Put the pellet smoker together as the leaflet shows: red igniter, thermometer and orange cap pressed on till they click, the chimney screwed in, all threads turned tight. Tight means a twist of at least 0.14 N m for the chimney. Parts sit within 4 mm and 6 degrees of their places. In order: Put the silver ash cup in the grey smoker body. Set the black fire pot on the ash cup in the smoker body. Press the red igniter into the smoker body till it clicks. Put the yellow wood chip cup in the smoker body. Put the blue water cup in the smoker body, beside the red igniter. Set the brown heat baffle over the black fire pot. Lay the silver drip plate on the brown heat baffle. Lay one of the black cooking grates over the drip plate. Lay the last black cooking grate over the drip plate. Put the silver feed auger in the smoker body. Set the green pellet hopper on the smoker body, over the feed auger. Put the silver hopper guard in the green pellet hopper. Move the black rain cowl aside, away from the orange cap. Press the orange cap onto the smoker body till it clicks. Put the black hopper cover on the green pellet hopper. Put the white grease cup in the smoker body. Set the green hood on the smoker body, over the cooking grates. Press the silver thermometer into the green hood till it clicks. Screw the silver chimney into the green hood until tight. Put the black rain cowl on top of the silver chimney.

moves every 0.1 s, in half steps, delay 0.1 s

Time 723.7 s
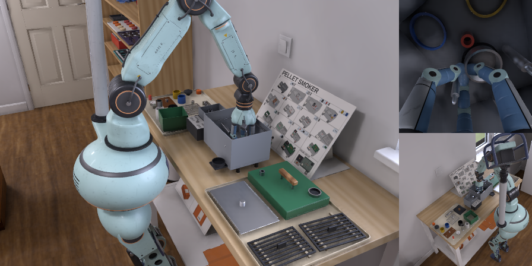C530 R541678547500600500418500558000t500492646i506505646m494500644e496542536

R504506497
R502506498
R504506499
R506508499
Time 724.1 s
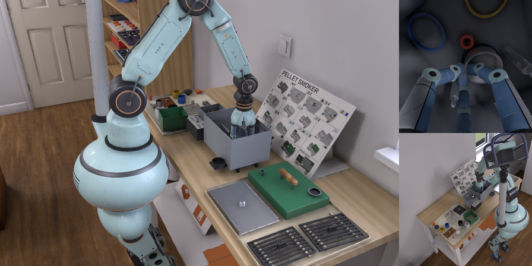C530 R541679547500600500418500558000t500492646i506505646m493499644e497542536

R508508499
R508506501
hold
hold
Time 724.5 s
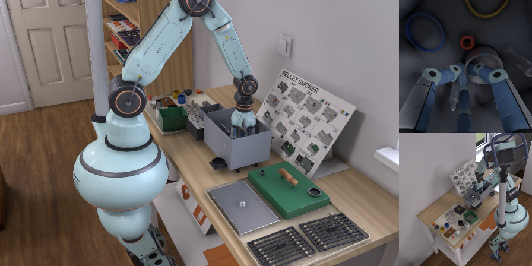C530 R541680547499600500418499558000t500492646i506505646m493500644e498543536

R508502499t500512493i488490491m515495491
Rt500504498i496496498m505498498
Rt500499500i501500500m499500500
Rt500497500i503501500m497501500
Rt500494500i505501500m496502500
